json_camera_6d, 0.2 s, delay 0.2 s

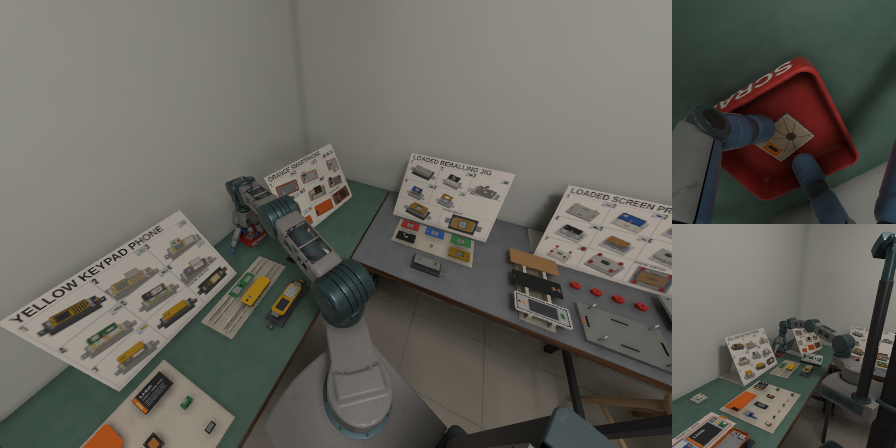R -384 39 1001, -14 65 75, -93 -34 12, 28, tips 0 -24 157, 123 0 139, 0 24 157, -123 0 139. Base. Camera 1557, 0 -73 -68
{"arm": {"position": [-0.384, 0.039, 1.001], "rotation": [-0.334, 0.682, -0.650, -0.932, -0.341, 0.122], "gripper": 0.028, "thumb": [0.000, -0.024, 0.157], "index": [0.123, 0.000, 0.139], "middle": [0.000, 0.024, 0.157], "ring": [-0.123, 0.000, 0.139]}, "base": [0.000, 0.000, 0.000]}

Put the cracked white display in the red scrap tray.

{"arm": {"position": [-0.384, 0.005, 0.968], "rotation": [-0.334, 0.682, -0.650, -0.932, -0.341, 0.122], "gripper": 0.029, "thumb": [0.000, -0.024, 0.158], "index": [0.124, 0.000, 0.138], "middle": [0.000, 0.024, 0.157], "ring": [-0.124, 0.000, 0.138]}, "base": [0.000, 0.000, 0.000]}
